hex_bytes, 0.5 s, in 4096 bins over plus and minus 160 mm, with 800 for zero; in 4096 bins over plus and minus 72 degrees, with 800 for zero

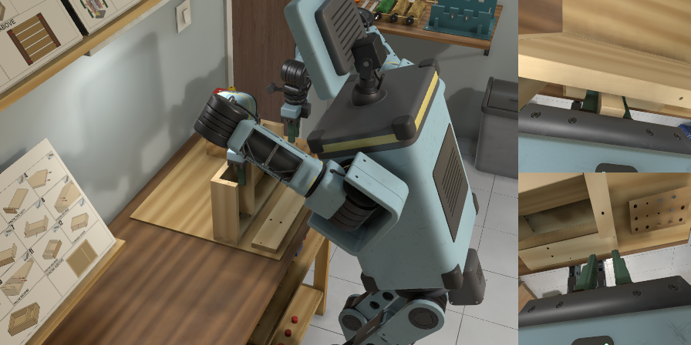R 105 1082 1708, -1 100 0, 38 0 92, 24. L -39 1119 1541, 2 100 0, 40 0 92, 18. Base. Camera 1281, 0 58 81, 100 0 0

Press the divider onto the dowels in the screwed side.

80571E7188A475E94EC7280A7F98247FD7FA800A3A800800800
